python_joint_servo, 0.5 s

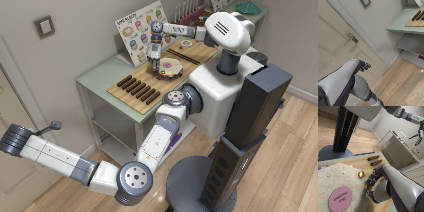R joints 82 18 -80 64 117 -93 -88, 547 -31 75, 0 0 -100, -73 69 0, 14, tips 15 31 125, 24 60 125, 6 60 125, -10 43 56, -22 42 51. L joints 85 124 -68 86 114 -78 -36, 229 703 223, 0 0 -100, -100 0 0, 96, tips 15 12 123, 21 -106 124, 4 -106 125, -13 -107 122, -28 -104 102. Torso joints 575. Base. Camera -375 632 925, 56 -41 -72, -58 -81 1
right.servo_j([1.434, 0.306, -1.400, 1.125, 2.045, -1.625, -1.543])
right.gripper.move(0.014)
right.move_thumb(0.015, 0.031, 0.125)
right.move_index(0.024, 0.060, 0.125)
right.move_middle(0.006, 0.060, 0.125)
right.move_ring(-0.010, 0.043, 0.056)
right.move_little(-0.022, 0.042, 0.051)
left.servo_j([1.480, 2.169, -1.185, 1.499, 1.985, -1.361, -0.634])
left.gripper.move(0.096)
left.move_thumb(0.015, 0.012, 0.123)
left.move_index(0.021, -0.106, 0.124)
left.move_middle(0.004, -0.106, 0.125)
left.move_ring(-0.013, -0.107, 0.122)
left.move_little(-0.028, -0.104, 0.102)
torso.move(0.575)
base.move(0.000, 0.000, 0.000)

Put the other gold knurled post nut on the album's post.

right.servo_j([1.421, 0.322, -1.397, 1.144, 2.036, -1.593, -1.511])
right.gripper.move(0.000)
right.move_thumb(0.016, 0.042, 0.121)
right.move_index(0.023, 0.054, 0.123)
right.move_middle(0.006, 0.054, 0.122)
